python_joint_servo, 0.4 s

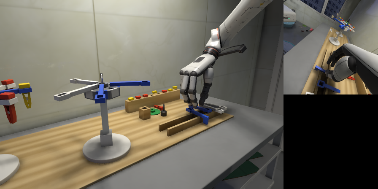R joints 15 46 73 3 104 -154, 631 -22 95, -12 6 -99, -14 99 8, 22, tips 22 45 176, 33 89 178, 9 89 178, -14 57 94, -30 56 84. Torso joints 461. Base. Camera 64 407 329, 91 -31 -29, -33 -94 -2
arm.servo_j([0.254, 0.810, 1.268, 0.047, 1.816, -2.693])
arm.gripper.move(0.022)
arm.move_thumb(0.022, 0.045, 0.176)
arm.move_index(0.033, 0.089, 0.178)
arm.move_middle(0.009, 0.089, 0.178)
arm.move_ring(-0.014, 0.057, 0.094)
arm.move_little(-0.030, 0.056, 0.084)
torso.move(0.461)
base.move(0.000, 0.000, 0.000)

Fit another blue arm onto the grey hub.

arm.servo_j([0.250, 0.884, 1.231, 0.029, 1.801, -2.690])
arm.gripper.move(0.023)
arm.move_index(0.034, 0.089, 0.178)
arm.move_ring(-0.014, 0.057, 0.093)
